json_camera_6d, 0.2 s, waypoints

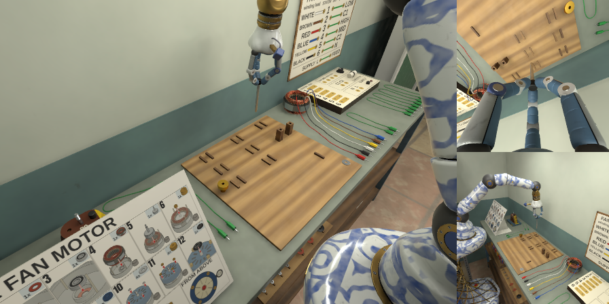R 90 -213 753, -7 71 71, -96 -25 15, 9, tips 0 -13 146, 11 6 146, -11 6 146. Base. Camera 632, 0 -76 -65
{"arm": {"position": [0.090, -0.213, 0.753], "rotation": [-0.280, 0.664, -0.693, -0.957, -0.246, 0.152], "gripper": 0.009, "thumb": [0.000, -0.013, 0.146], "index": [0.011, 0.006, 0.146], "middle": [-0.011, 0.006, 0.146]}, "base": [0.000, 0.000, 0.000]}

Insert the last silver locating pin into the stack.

{"arm": {"position": [0.006, -0.170, 0.699], "rotation": [-0.280, 0.660, -0.697, -0.957, -0.246, 0.151], "gripper": 0.000, "thumb": [0.000, 0.002, 0.138], "index": [-0.007, -0.004, 0.134], "middle": [0.008, -0.005, 0.134]}, "base": [0.000, 0.000, 0.000]}
